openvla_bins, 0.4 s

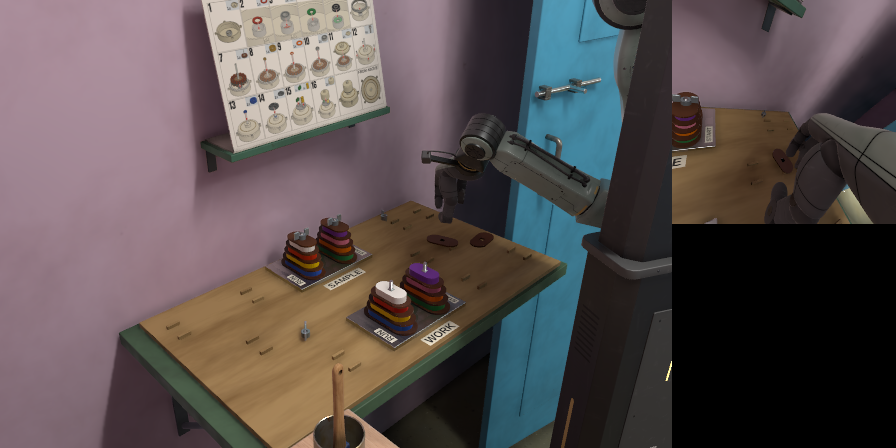R 234 -22 1393, -11 88 46, 2 -46 89, 29, tips 22 24 129, 22 90 132, 8 53 90, -13 48 80. Base. Camera 777, -2 -89 -46

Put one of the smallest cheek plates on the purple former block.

148 127 197 130 194 165 60 128 128 128 128 128 127 128 127 128 128 129 128 128 128 128
